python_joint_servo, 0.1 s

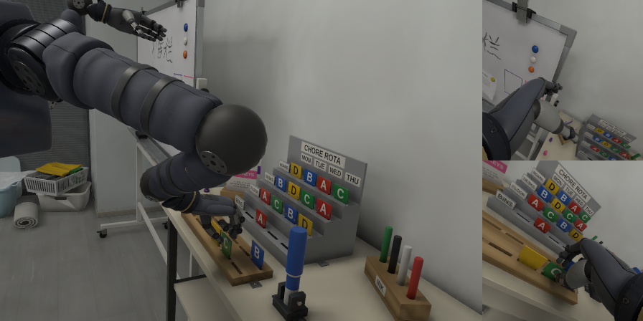R joints 33 76 -88 134 -17 -84 117, 381 -361 71, 30 -18 -94, 81 -47 34, 17, tips 15 31 124, 24 63 125, 6 63 125, -10 40 66, -22 39 59. L joints 62 23 -12 111 52 -87 72, 580 111 539, 25 -83 -49, -97 -20 -15, 96, tips 15 12 123, 21 -106 124, 4 -106 125, -13 -107 122, -28 -104 102. Torso joints 749. Base. Camera -267 -816 468, 81 53 -26, 56 -82 7
right.servo_j([0.577, 1.331, -1.534, 2.332, -0.291, -1.460, 2.035])
right.gripper.move(0.017)
right.move_thumb(0.015, 0.031, 0.124)
right.move_index(0.024, 0.063, 0.125)
right.move_middle(0.006, 0.063, 0.125)
right.move_ring(-0.010, 0.040, 0.066)
right.move_little(-0.022, 0.039, 0.059)
left.servo_j([1.074, 0.409, -0.204, 1.943, 0.915, -1.514, 1.264])
left.gripper.move(0.096)
left.move_thumb(0.015, 0.012, 0.123)
left.move_index(0.021, -0.106, 0.124)
left.move_middle(0.004, -0.106, 0.125)
left.move_ring(-0.013, -0.107, 0.122)
left.move_little(-0.028, -0.104, 0.102)
torso.move(0.749)
base.move(0.000, 0.000, 0.000)

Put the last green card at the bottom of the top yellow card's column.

right.servo_j([0.564, 1.315, -1.539, 2.307, -0.305, -1.453, 2.048])
right.gripper.move(0.018)
right.move_index(0.024, 0.064, 0.126)
right.move_little(-0.021, 0.040, 0.059)
left.servo_j([1.073, 0.410, -0.203, 1.944, 0.915, -1.514, 1.264])
